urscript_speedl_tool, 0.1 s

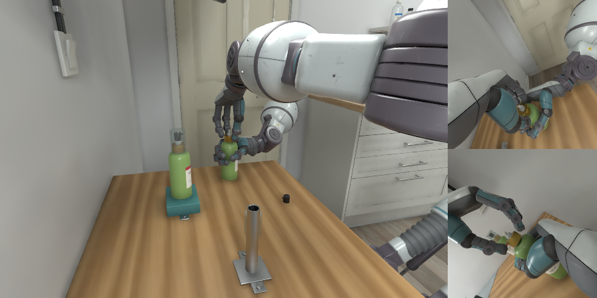R 13 302 755, -18 5 -98, -98 4 19, 6, tips 21 44 151, 30 75 152, 6 66 152. L 16 234 792, 0 100 -1, 51 0 -86, 40, tips 21 -28 153, 34 -88 155, 9 -88 155. Camera 390, 0 34 94, 100 1 0

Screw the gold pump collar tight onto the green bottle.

speedl(in_tool([0.000, 0.000, 0.000, 0.00, 0.00, 0.00]), a=5) # right
rq_move(255) # right
set_thumb([0.000, 0.000, 0.000]) # right
set_index([0.000, 0.000, 0.000]) # right
set_middle([0.000, 0.000, 0.000]) # right
speedl(in_tool([0.003, -0.001, -0.006, -0.01, 0.00, -1.29]), a=5) # left
rq_move(170) # left
set_thumb([0.000, 0.000, 0.000]) # left
set_index([0.000, 0.000, 0.000]) # left
set_middle([0.000, 0.000, 0.000]) # left
